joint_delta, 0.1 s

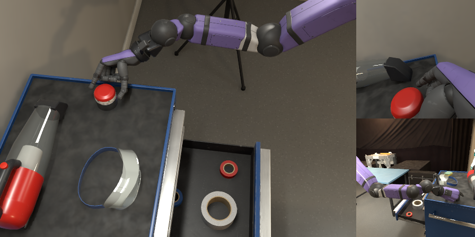R joints 0 37 67 -38 -39 77, 717 197 1009, 20 79 -57, 97 -24 1, 48, tips 16 1 122, 16 93 122, 7 34 80, -8 29 72, -17 32 62. Torso joints 304. Camera 434 792 1848, 6 -53 -85, -99 -12 0

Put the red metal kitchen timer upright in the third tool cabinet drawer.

R452446587653458478501t499501500i500501500m499503506r500501504l500501506
